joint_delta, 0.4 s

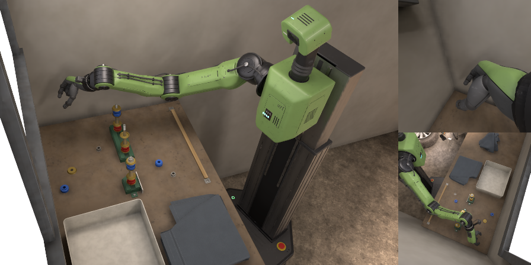R joints 41 42 74 -82 93, 618 -593 1025, 59 -9 -80, -16 -99 0, 29, tips 15 16 124, 15 77 126, 6 43 75, -10 40 66. Torso joints 687. Base. Camera 1037 523 2109, -50 -47 -73, -76 64 11

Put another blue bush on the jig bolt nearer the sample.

R500491496507492499t500501500i500500500m500500500r500500500
